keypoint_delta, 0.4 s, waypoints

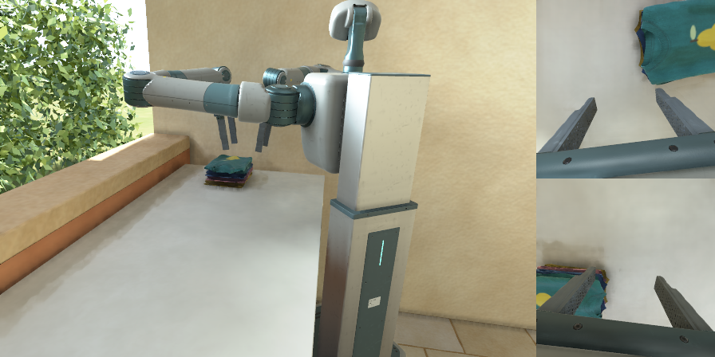R -13 329 1382, -15 99 2, -21 -1 -98, 100. L -139 329 1402, 16 99 -3, 21 -1 98, 100. Base. Camera 1339, 1 32 95, 100 -3 0

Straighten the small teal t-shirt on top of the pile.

done
